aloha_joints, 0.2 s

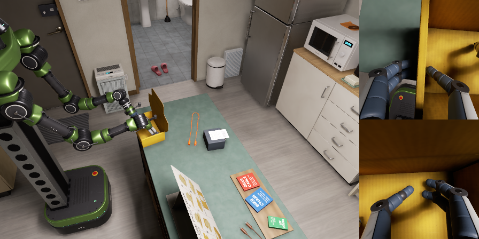R joints -5 25 76 42 -84 75, 696 -82 860, 43 8 -90, 23 -97 2, 19, tips 0 -20 144, 12 22 146, -12 12 142. L joints -15 12 98 29 -75 107, 609 52 865, 37 6 -93, 17 -99 0, 29, tips 0 23 145, 12 -23 146, -12 -24 146. Torso joints 613. Base. Camera 598 -1238 2064, 17 70 -69, 97 -25 -2
[-0.254, 0.201, 1.705, 0.509, -1.303, 1.867, 0.23, 0.000, 0.023, 0.145, 0.012, -0.023, 0.146, -0.012, -0.024, 0.146, -0.096, 0.444, 1.325, 0.737, -1.467, 1.302, 0.15, 0.000, -0.020, 0.144, 0.012, 0.022, 0.146, -0.012, 0.012, 0.142, 0.613, 0.000, 0.000, 0.000]

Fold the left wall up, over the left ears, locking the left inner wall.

[-0.254, 0.226, 1.766, 0.499, -1.379, 1.910, 0.26, 0.000, 0.025, 0.145, 0.012, -0.025, 0.146, -0.012, -0.024, 0.147, -0.094, 0.440, 1.300, 0.735, -1.456, 1.291, 0.22, 0.000, -0.022, 0.145, 0.012, 0.022, 0.146, -0.012, 0.023, 0.147, 0.612, 0.000, 0.000, 0.000]
